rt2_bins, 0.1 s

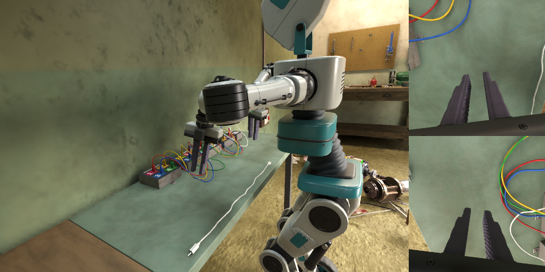R 333 -148 112, 13 -17 -98, 93 -31 18, 22. L 346 348 118, 18 12 -98, -97 -16 -20, 22. Base. Camera -111 942 450, 55 -79 -27, -83 -56 -7

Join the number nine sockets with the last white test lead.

0 119 135 125 117 132 133 210 117 144 124 137 130 121 210 128 128 128
